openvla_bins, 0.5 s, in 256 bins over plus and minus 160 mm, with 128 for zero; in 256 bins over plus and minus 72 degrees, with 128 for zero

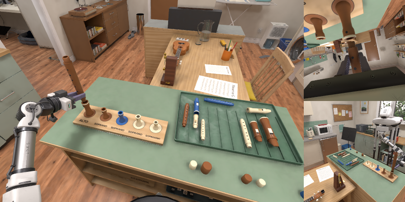R -351 -32 727, 40 -33 85, -90 -30 31, 28. Base. Camera 645, 0 -73 -69

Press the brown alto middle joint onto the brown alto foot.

129 131 131 129 131 129 3 128 128 128
